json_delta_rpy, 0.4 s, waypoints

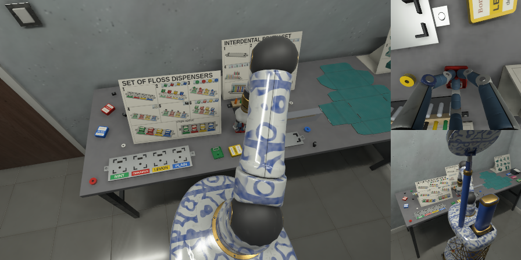R 492 -171 18, 1 0 -100, 60 80 0, 5, tips 0 -9 147, 10 6 147, -10 6 147. Base. Head -10 57. Camera 9 139 800, 54 -10 -83, -17 -98 0

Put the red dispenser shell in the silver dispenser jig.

{"arm": {"position": {"x": 0.2, "y": 0.1, "z": 3.4}, "grip": 0.00, "thumb": {"thumb_x": 0.0, "thumb_y": 9.4, "thumb_z": -6.2}, "index": {"index_x": -13.7, "index_y": -7.8, "index_z": -9.0}, "middle": {"middle_x": 13.8, "middle_y": -7.9, "middle_z": -9.0}}}
